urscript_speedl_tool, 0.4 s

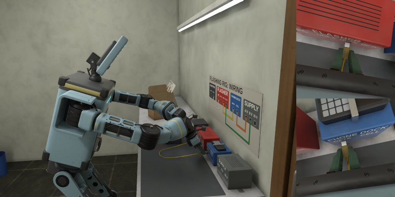R 290 602 1134, 53 85 2, 2 1 -100, 16. L 285 600 1298, 52 85 1, 3 -1 -100, 16. Base. Camera 647, -1 23 97, 100 6 0

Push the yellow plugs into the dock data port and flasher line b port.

speedl(in_tool([0.034, 0.000, 0.024, 0.00, 0.00, 0.00]), a=5) # right
rq_move(255) # right
speedl(in_tool([0.033, 0.000, 0.022, 0.00, 0.00, 0.00]), a=5) # left
rq_move(255) # left
set_base([-0.001, 0.000, 0.000])
